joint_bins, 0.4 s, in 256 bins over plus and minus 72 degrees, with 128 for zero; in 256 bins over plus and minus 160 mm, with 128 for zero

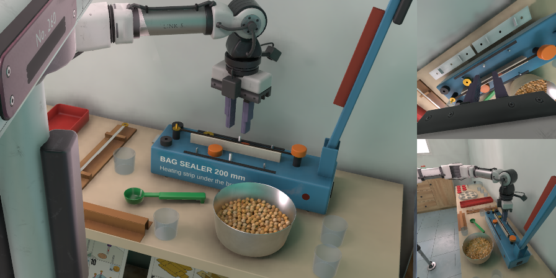R joints -2 90 88 78 -90 -90 -42, 727 -365 123, 0 -3 -100, -55 -83 2, 26. Torso joints 616. Base. Camera -300 -310 710, 85 0 -52, 4 -100 7

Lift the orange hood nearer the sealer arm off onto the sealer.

141 128 120 121 128 127 193 93 127 128 128 128
